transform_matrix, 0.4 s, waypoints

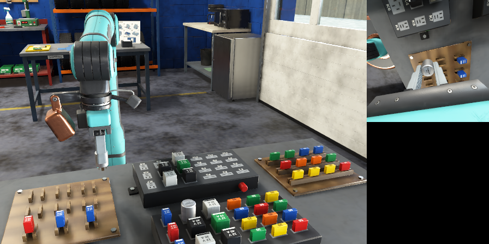R 549 -24 105, 0 -1 -100, 100 7 0, 28. Camera 1283 1 460, -91 22 -36, 23 97 0
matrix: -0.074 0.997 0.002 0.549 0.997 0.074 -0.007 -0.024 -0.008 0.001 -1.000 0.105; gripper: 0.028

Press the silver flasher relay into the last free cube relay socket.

matrix: -0.074 0.997 0.001 0.505 0.997 0.074 0.001 0.099 0.000 0.001 -1.000 0.111; gripper: 0.000
